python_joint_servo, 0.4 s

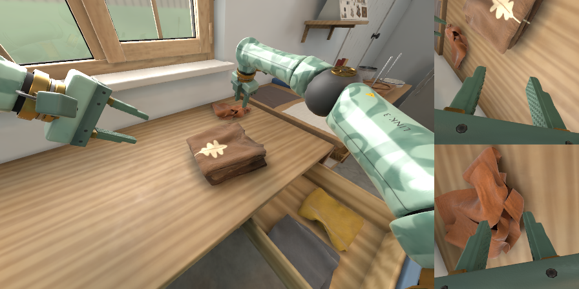R joints 124 27 -100 36 117 -94 -63, 796 -372 869, 32 -14 -94, -94 -20 -29, 40. L joints 129 40 -87 108 -92 63 -106, 584 29 961, 27 -66 -70, -26 65 -72, 50. Torso joints 103. Base. Head -23 40. Camera 265 -33 1139, 70 -30 -64, -39 -92 0
right.servo_j([2.162, 0.468, -1.743, 0.624, 2.038, -1.637, -1.105])
right.gripper.move(0.040)
left.servo_j([2.248, 0.705, -1.511, 1.882, -1.598, 1.095, -1.844])
left.gripper.move(0.050)
torso.move(0.103)
base.move(0.000, 0.000, 0.000)
head.move(-0.398, 0.700)

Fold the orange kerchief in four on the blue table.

right.servo_j([2.132, 0.391, -1.729, 0.459, 2.034, -1.630, -1.188])
